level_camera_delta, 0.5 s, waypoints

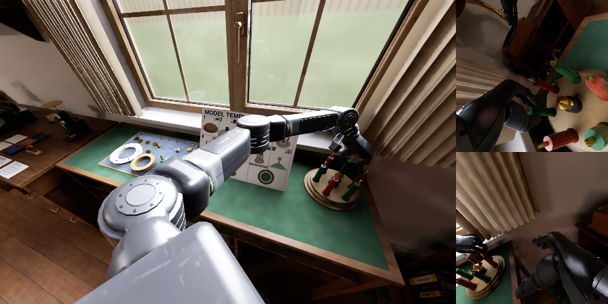R 603 385 115, -47 60 65, 83 4 56, 96, tips 15 -12 123, 21 106 124, 4 106 125, -13 107 122, -28 104 102. L 458 468 411, 15 96 22, -82 -1 57, 16, tips 15 -29 124, 24 -59 126, 5 -62 126, -10 -43 56, -22 -41 51. Base. Head 54 41. Camera 583, -4 68 73, 100 5 0

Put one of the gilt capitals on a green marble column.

R500500500500500500500 L445442482501500500532t500514500i499481499m501483500r500503508l501501506 B500500500 E499500
